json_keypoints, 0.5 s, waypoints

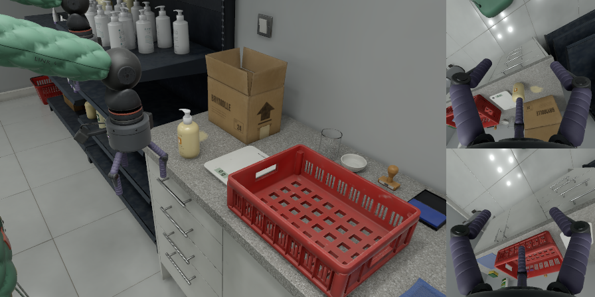R 459 -356 239, 0 0 -100, 0 100 0, 102. L 536 128 284, 0 0 -100, 0 100 0, 102. Camera 241 -963 697, 51 68 -52, 80 -59 0
{"right": {"points": [459.2, -355.9, 359.3, 459.0, -416.8, 239.3, 459.1, -294.8, 239.3]}, "left": {"points": [536.2, 128.3, 403.8, 536.0, 189.3, 283.9, 536.1, 67.3, 283.8]}}

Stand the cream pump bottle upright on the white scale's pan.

{"right": {"points": [472.9, -328.0, 354.1, 477.1, -387.1, 233.3, 479.9, -265.2, 235.3]}, "left": {"points": [535.8, 128.7, 403.3, 535.7, 189.7, 283.4, 535.7, 67.7, 283.3]}}
